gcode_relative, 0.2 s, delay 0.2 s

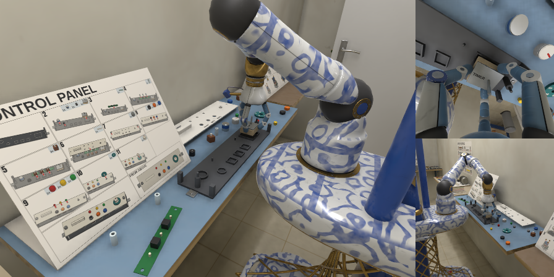R 332 -123 50, 0 -1 -100, -1 -100 1, 53, tips 0 -33 146, 30 17 146, -31 17 146. Base. Camera 56 663 433, 44 -76 -48, -86 -51 3

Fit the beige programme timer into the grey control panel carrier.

G91 G1 X-1.1 Y0.6 Z-2.7 A0.4 B-0.1 C0.4 S38.2
